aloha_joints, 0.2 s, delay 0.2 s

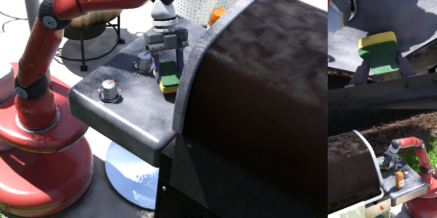R joints -9 17 13 55 -26 93 52, 581 80 917, 37 -26 -89, 59 81 0, 54. Torso joints 183. Camera 1065 -716 1734, -36 59 -72, 81 58 7
[-0.157, 0.293, 0.225, 0.957, -0.450, 1.616, 0.909, 0.49, 0.183]

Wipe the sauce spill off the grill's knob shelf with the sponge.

[-0.146, 0.256, 0.222, 1.086, -0.438, 1.528, 0.941, 0.48, 0.183]
